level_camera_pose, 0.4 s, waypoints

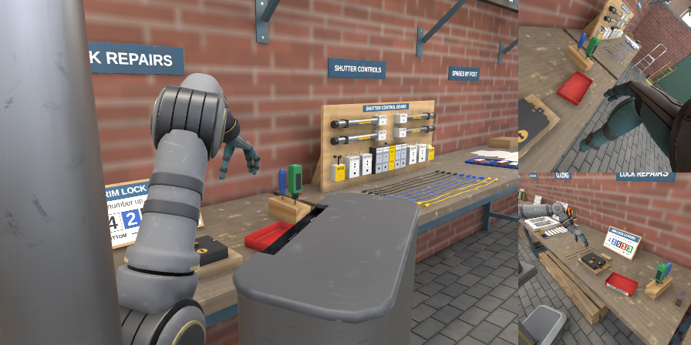R -58 179 880, -11 99 12, 75 0 67, 81, tips 13 -9 103, 20 88 104, 5 88 105. Base. Camera 1352, -1 20 98, 100 3 0
R485545470489599512575500567081t500500500i500500500m500500500 B500500500

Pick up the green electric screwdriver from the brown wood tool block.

R485548472490599514580500560081m500501500
